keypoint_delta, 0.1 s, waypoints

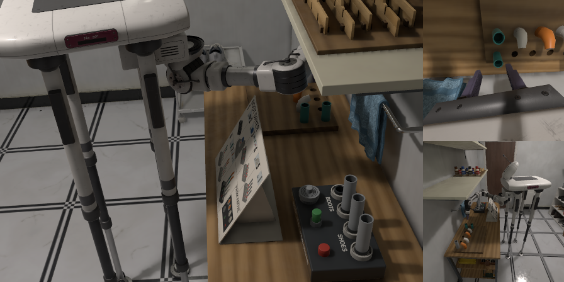R 341 887 1577, 14 99 4, -22 -1 97, 53. Base. Camera 1091, -4 58 81, 100 7 0

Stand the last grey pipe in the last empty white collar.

R506501534489500496496500498 B500500500
